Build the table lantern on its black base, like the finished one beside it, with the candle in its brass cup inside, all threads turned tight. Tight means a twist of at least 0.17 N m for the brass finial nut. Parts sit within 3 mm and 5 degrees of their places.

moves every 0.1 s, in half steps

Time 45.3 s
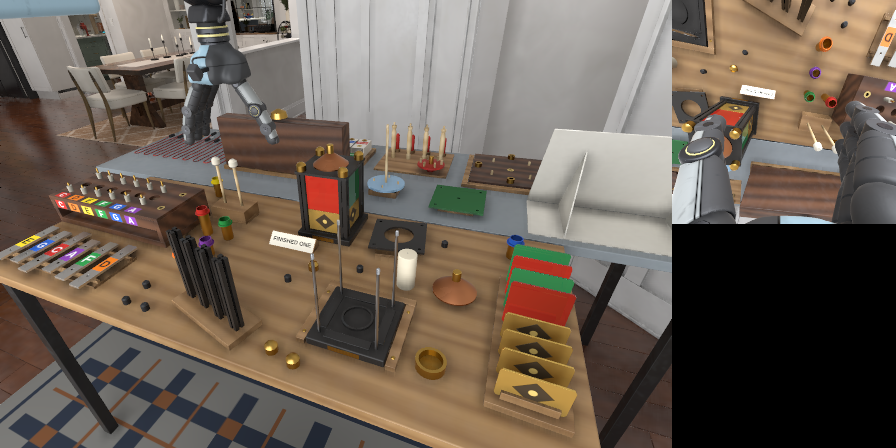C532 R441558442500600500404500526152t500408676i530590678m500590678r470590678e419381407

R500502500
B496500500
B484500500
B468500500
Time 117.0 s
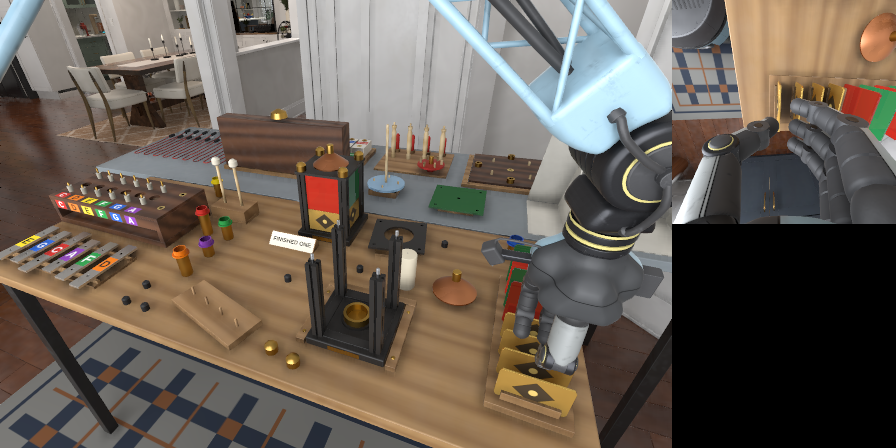C532 R565598328504599509542490590012t500481676i530517678m500517678r470517678e469460321

R502528500502502500500
R500526500
R500524498
R500522498
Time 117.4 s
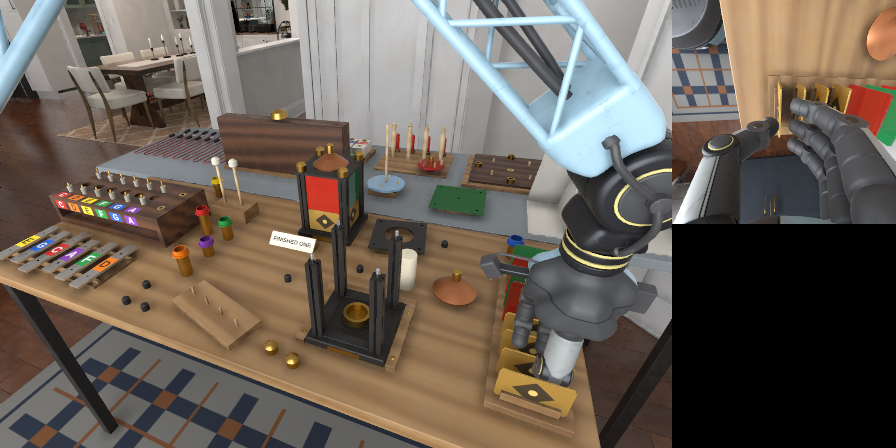C532 R566603328504599510543489590012t500481676i530517678m500517678r470517678e472462322

R500518500
R500516500
hold
hold
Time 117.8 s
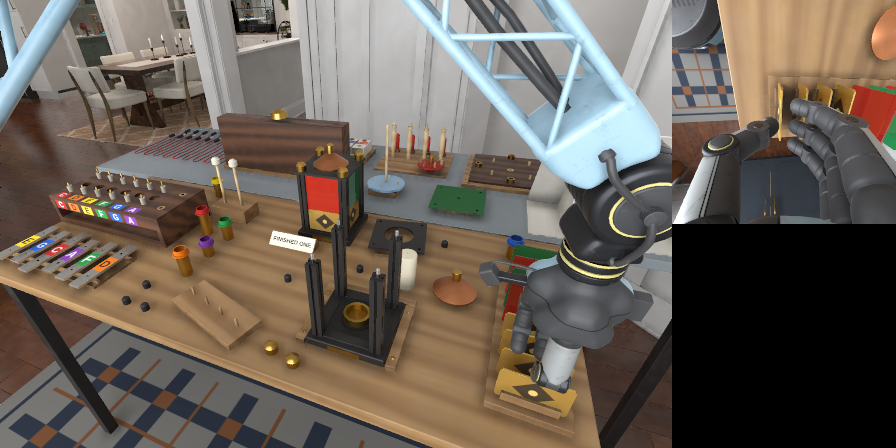C532 R566605328504599510543489590012t500481676i530517678m500517678r470517678e473463322

hold
R501522496500498500500
R503544493
R503554493500498500500
R501546496e518520510
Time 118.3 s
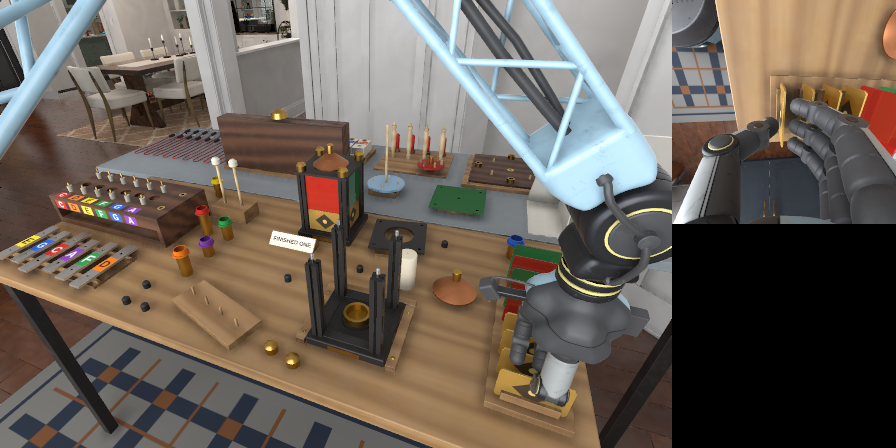C532 R566612327504599510542489590012t500481676i530517678m500517678r470517678e477466322

R498528500e507512509
Re501504504
hold
hold
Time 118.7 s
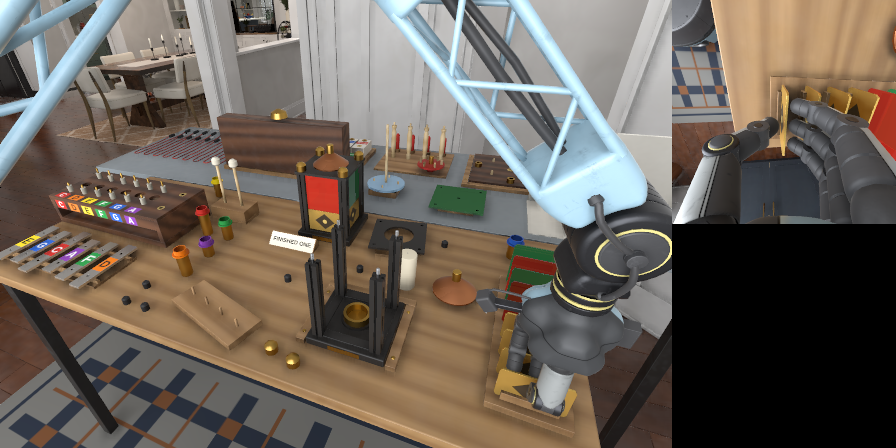C532 R566615327504599510542489590012t500481676i530517678m500517678r470517678e478468324

R500502500
Rt500504500i500497500m500497500r500497500
Rt500505500i500495500m500495500r500495500
Rt500505500i500495500m500495500
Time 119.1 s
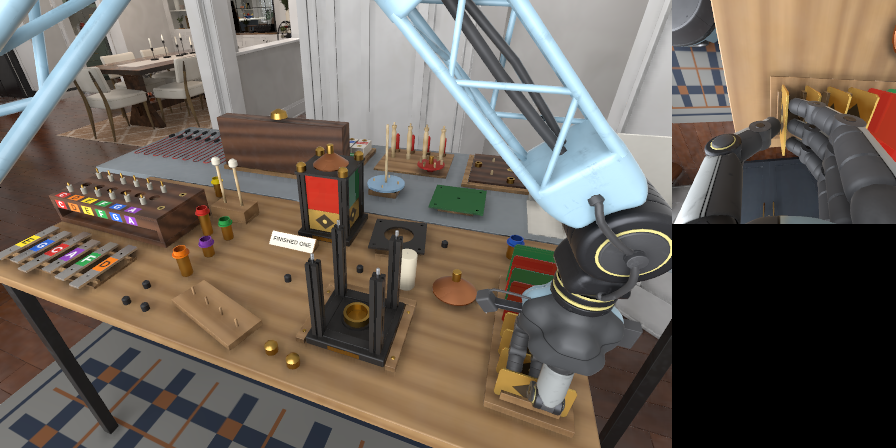C532 R566615327504599510542489590005t500484676i530513678m500513678r470513678e478468324

Rt500505500i500495500m500495500r500495500
Rt500505500i500495500m500495500r500495500
Rt500505500i500495500m500495500r500495500
Rt500505498i500497499m500497499r500498499
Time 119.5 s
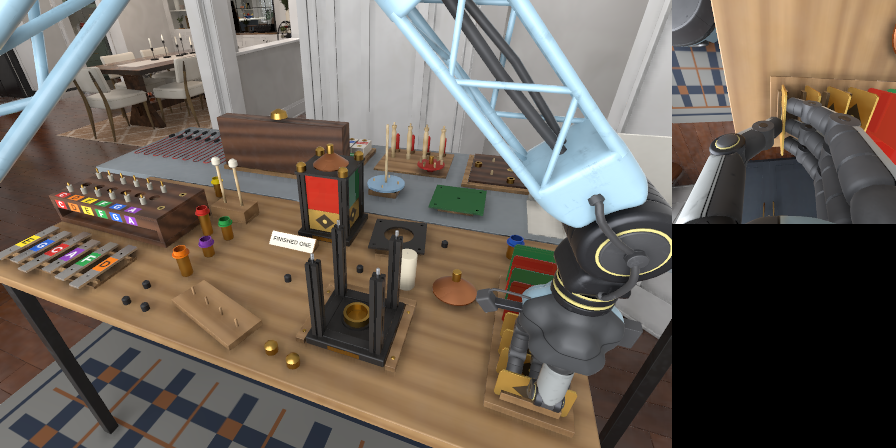C532 R566615327504599510542489590000t500487677i530510679m500510679r470510679e478468324

Rt500516492i500492496m500493496r500493496
Rt500526485i500487493m500487493r500488493
Rt500527484i500486493m500486493r500486493
Rt500527484i500485493m500485493r500485493
Rr500485494
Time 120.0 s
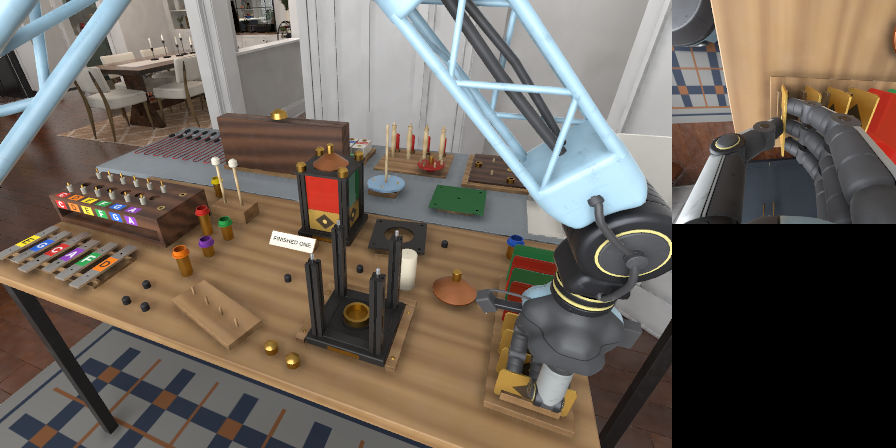C532 R566615327504599510542489590000t500489675i530509678m500509678r470509677e478468324

hold
hold
R500470500
R496434503
R488396512
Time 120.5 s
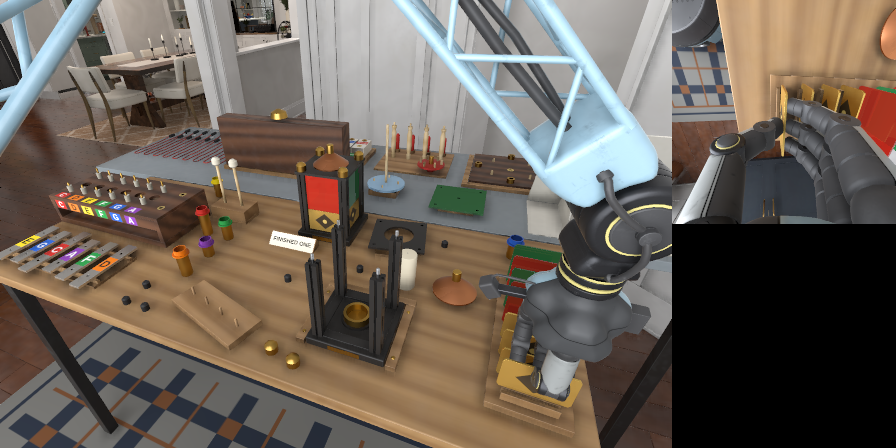C532 R566607328504599510542489590000t500489675i530509678m500509678r470509678e476465322

R473380526
R460376542e408438491
R443382557498498500500
R428396575
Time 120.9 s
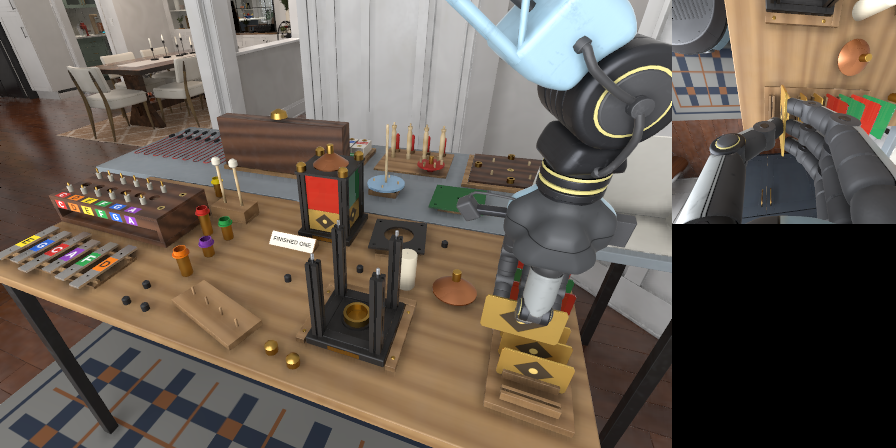C532 R559585335505599510541489590000t500489675i530509678m500509678r470509678e459453320

R419410582
R412422589500498502500
R408434594500496502500
R405446598e422474491
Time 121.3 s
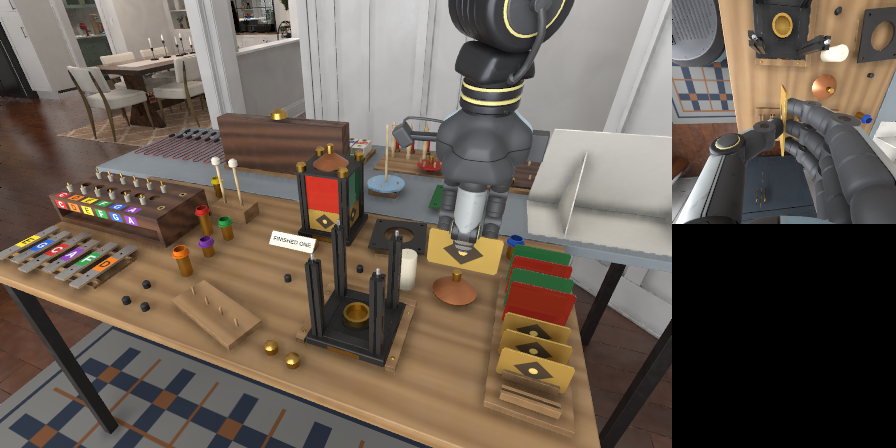C532 R539567354504599510539489591000t500489675i530509678m500509678r470509678e441445316

R401458601
R399470603500498500500
R399484603
R405506596
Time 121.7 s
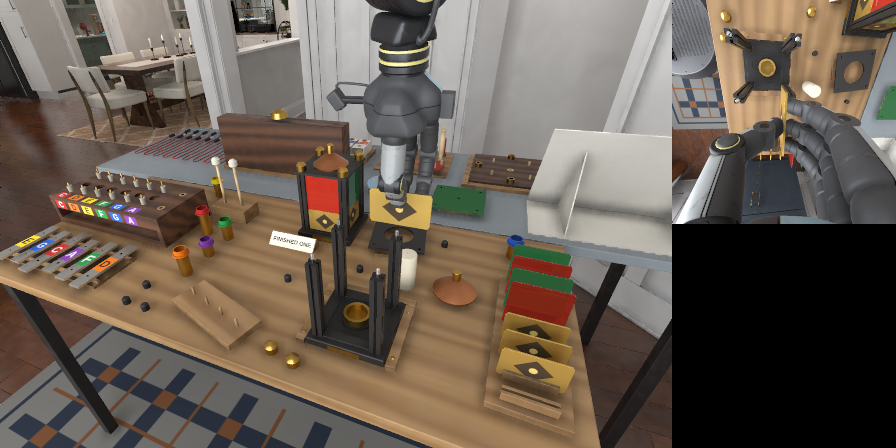C532 R522562372505599510539489592000t500489675i530509678m500509678r470509678e428441316

R415530585500498502500
R447550554e482514531
R477554525
R497536505
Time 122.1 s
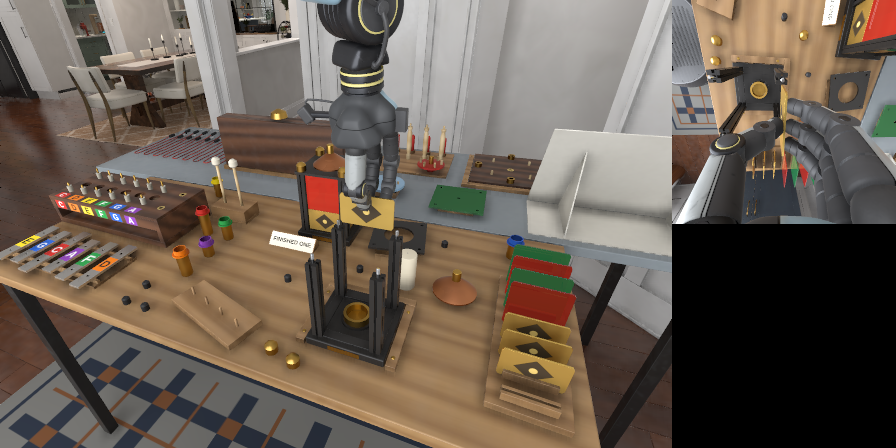C532 R510571385504599510538490592000t500489675i530509678m500509678r470509678e424444321

hold
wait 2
R500502500
hold
R500502500
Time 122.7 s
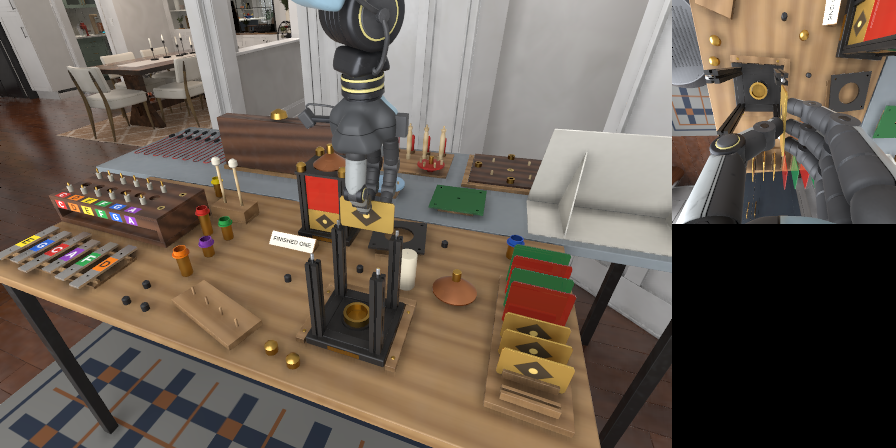C532 R510571384504599510538489592000t500489675i530509678m500509678r470509678e424444322

R500506502
R498510502
R498510502
R500510500
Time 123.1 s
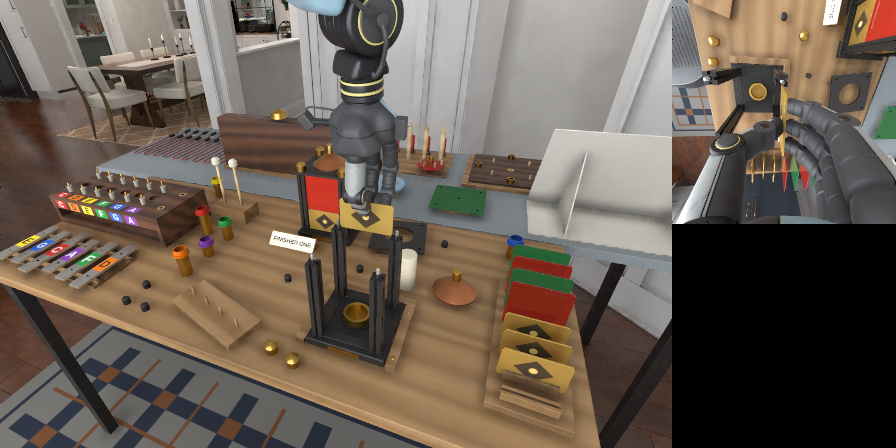C532 R510573385504599510538489592000t500489675i530509678m500509678r470509678e424445323

R502512500
R500514498
hold
hold
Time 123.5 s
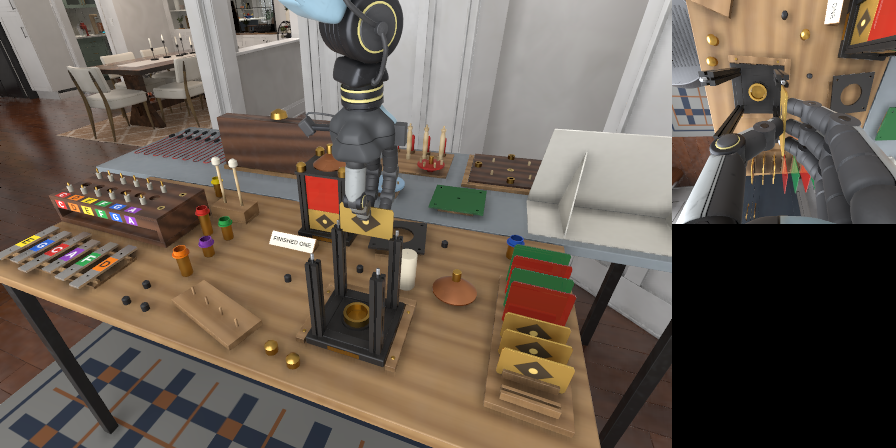C532 R510575385504599510538489592000t500489675i530509678m500509678r470509678e425445323

hold
hold
R500528500t500522488i500487494m500487494r500488494
R500558500t500519490i500489495m500489495r500489495
R500584500t500517492i500490496m500490496r500490496
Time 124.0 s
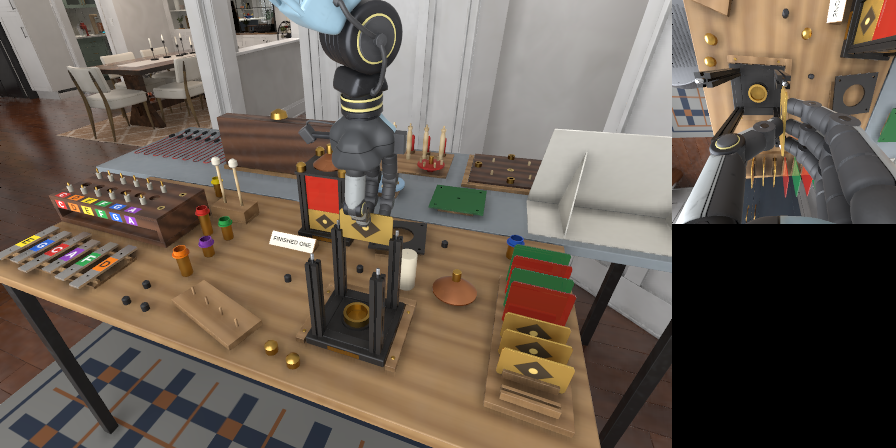C532 R510580385504599510538489592000t500489675i530509678m500509678r470509677e426447326

R500588500t500516492i500491496m500491496r500491496
R500590498t500515493m500492497r500492497e522532543
R500590500t500514494i500492497
R500592500r500493497
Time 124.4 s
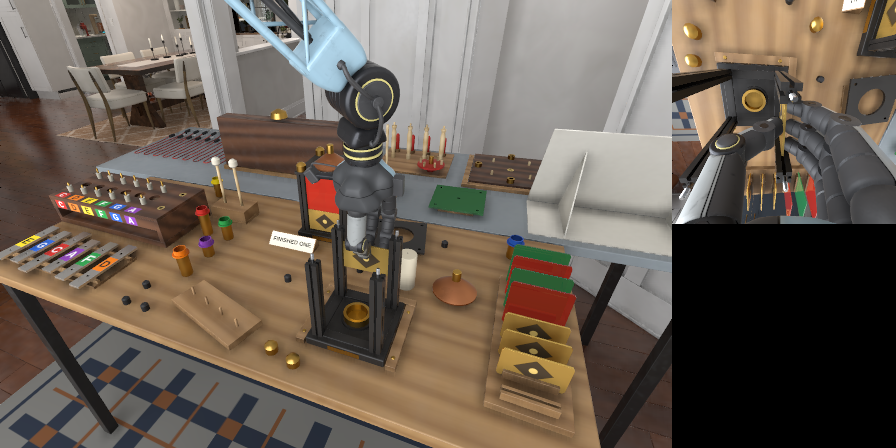C532 R510597385503599510538490592000t500489676i530509678m500509678r470509678e431453335

R500588498t500513494
R500574500i500492497m500493497
R500556500
R500530500
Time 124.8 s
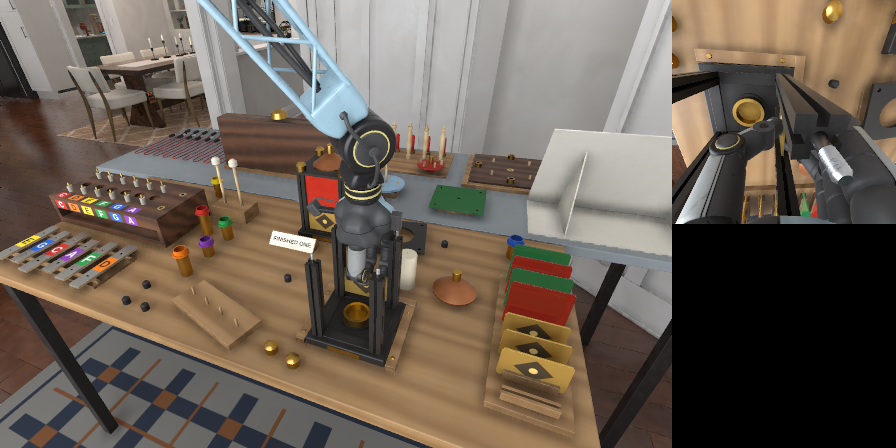C532 R510612385504599510538490592000t500488676i530509678m500509678r470509678e437459341

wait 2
Rt500512495
hold
Rt500506498i500496499m500496499r500496499
Rt500501500i500499500m500499500r500499500
R500504500t500499500i500501500m500501500r500501500
R500502500
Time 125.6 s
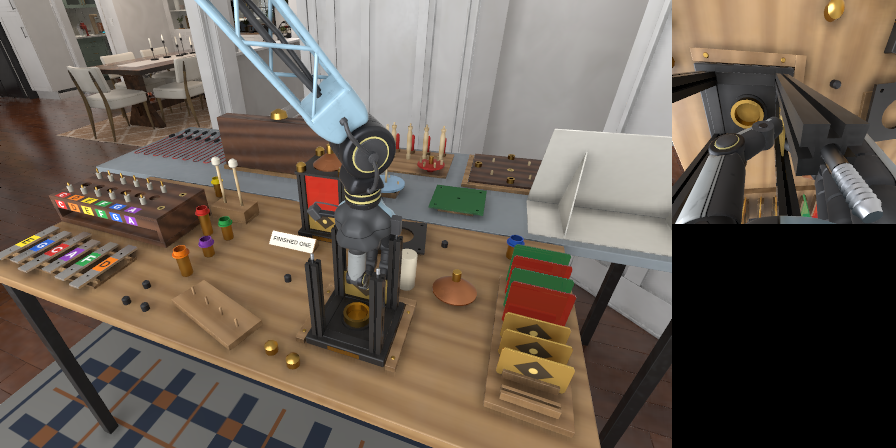C532 R510613385504599510538489592001t500487676i530511679m500511678r470511678e438460341

R500484498t500499499i500501499m500501499r500501499
R500454498i500501500m500501500r500501500
R500422500t500495500i500505500m500505500r500505500e461464469
R498404502t500494500i500506500m500505500r500505500
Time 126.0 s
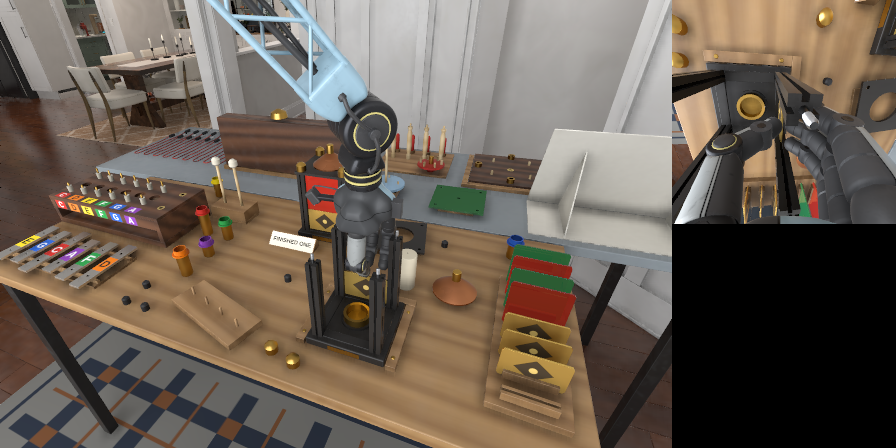C532 R510605385504599511538489592003t500485675i530512678m500512678r470512678e434456338

R500398500t500495500
R500394500t500498500m500502500
R504392497
R509390495m500501500
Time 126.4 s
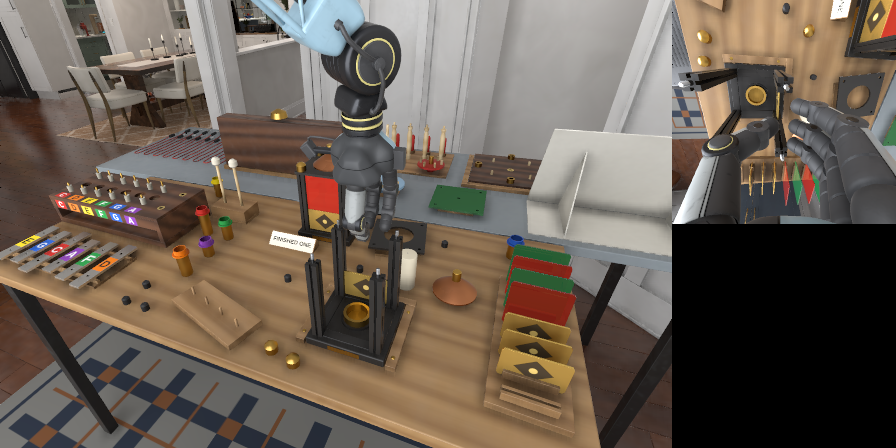C532 R510584385504599511538489592012t500481676i530517678m500516678r470516678e427448328

R535404473r500501500e490474455
R569428444498502500500
R598464421
R613494411
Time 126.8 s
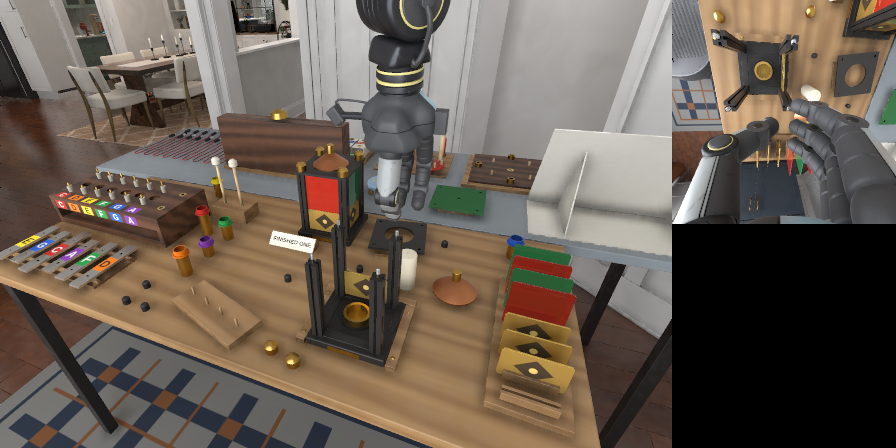C532 R524568373504599510539489592012t500481676i530517678m500517678r470517678e429444320

R614520407500502500500
R610536410
R609548412e577530515
R609556412500502498500
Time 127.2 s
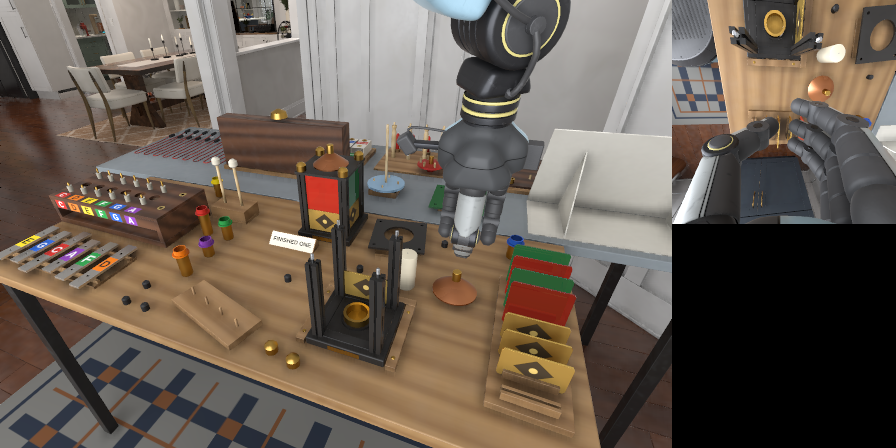C532 R544573357504599510539489591012t500481676i530517678m500517678r470517678e445448321

R601568417
R598578421500504498500
R585592429
R573602443e584556510
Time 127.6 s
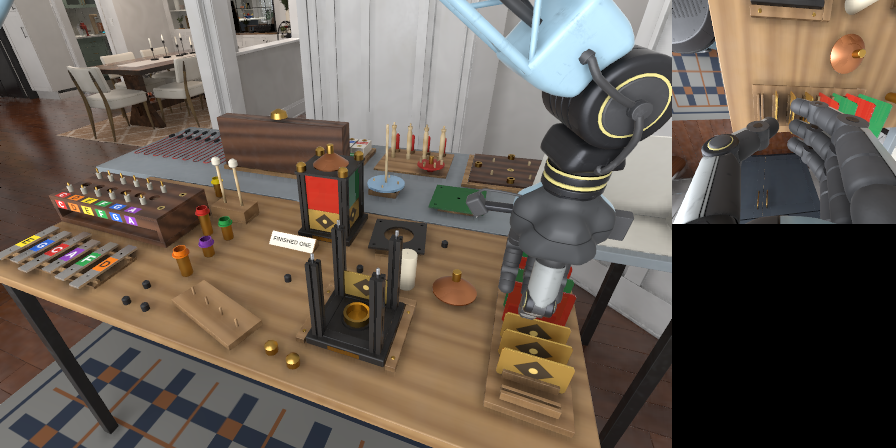C532 R563588341504599509541490591012t500481676i530517678m500517678r470517678e463458324

R547596461e566550511
R523580481e544538512
R507554493
R500528500
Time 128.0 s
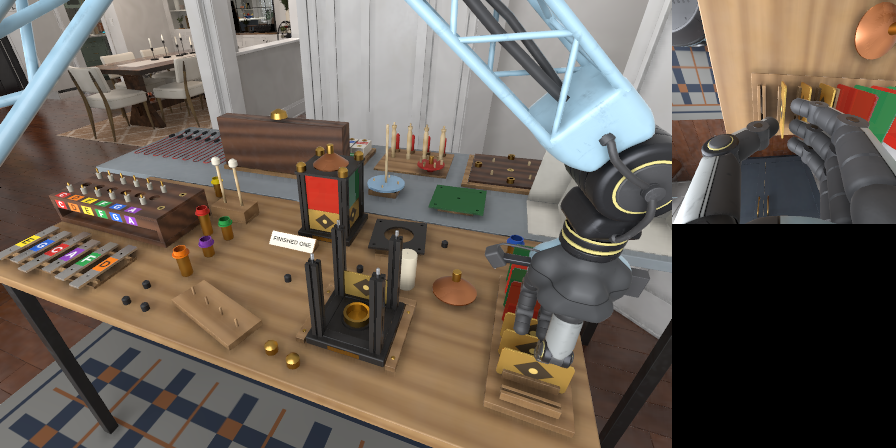C532 R570605336504599510541490591012t500481676i530517678m500517678r470517678e474467326

hold
hold
hold
R500522502
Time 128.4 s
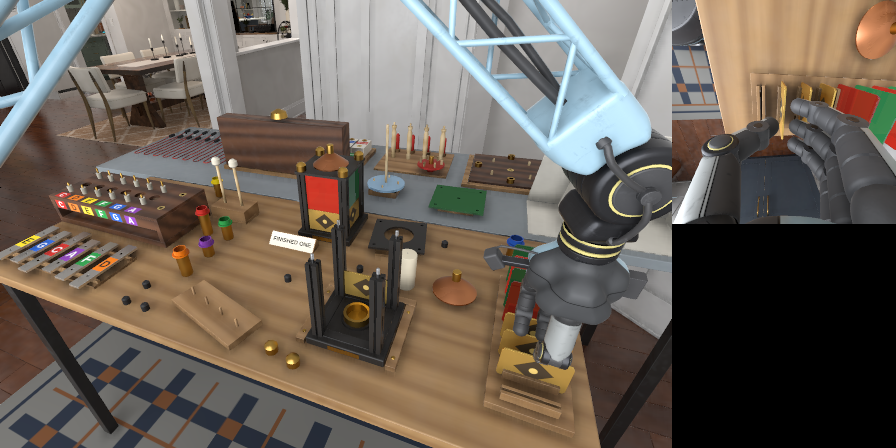C532 R570605336505599510541489591012t500481676i530517678m500517678r470517678e475467326

R503542504
R503554504
R502546502
R498528498
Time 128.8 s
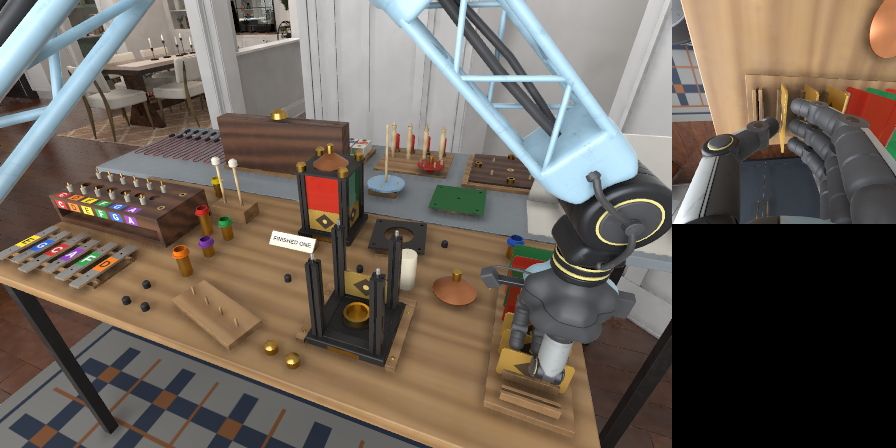C532 R570614336504599510541490591012t500481676i530517678m500517678r470517678e479471328

hold
R500502500
hold
hold
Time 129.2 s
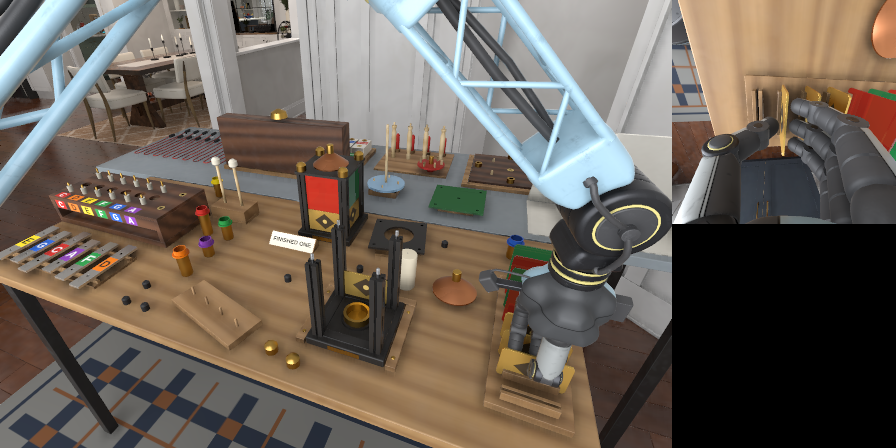C532 R570615336505599510541489591012t500481676i530517678m500517678r470517678e479472328

Rt500503500i500496500m500497500r500497500
Rt500504500i500495500m500495500r500496500
Rt500504500i500495500r500496500
Rt500504500i500495500m500495500r500496500
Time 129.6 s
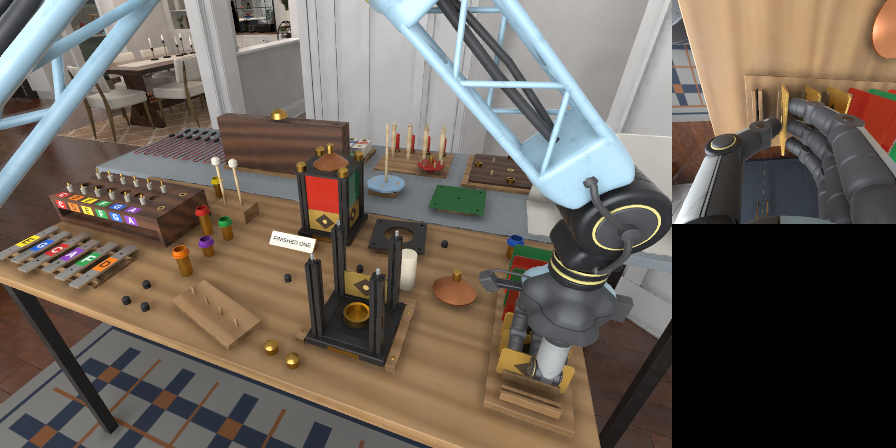C532 R570615336505599510541489591004t500485676i530513678m500513678r470513678e479472328

Rt500504500i500495500m500495500r500496500
Rt500504500i500495500m500495500r500496500
Rt500499500i500499500m500499500r500496500
Rt500504498i500497498m500497498r500499499
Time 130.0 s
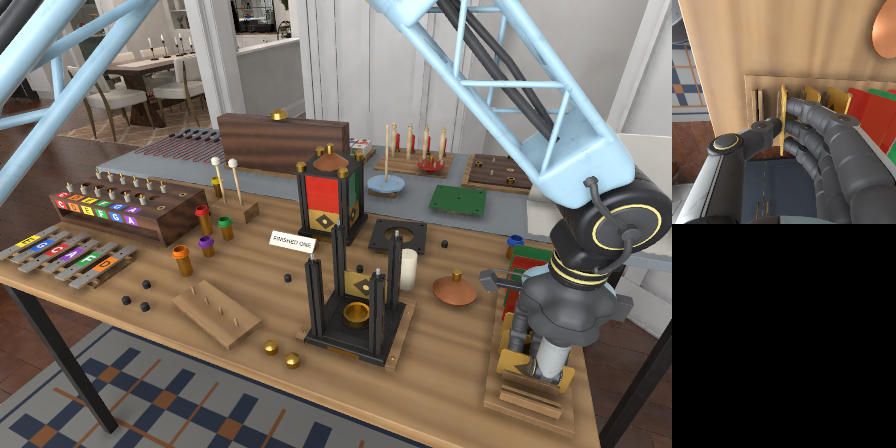C532 R570615336505599510541489590001t500486676i530510679m500510678r470510678e479471328

Rt500516493i500491496m500492496r500494497
Rt500526487i500486494m500487494r500489495
Rt500527485i500485493m500485494r500487494
Rt500526485i500484493m500485493
hold
Rr500487494
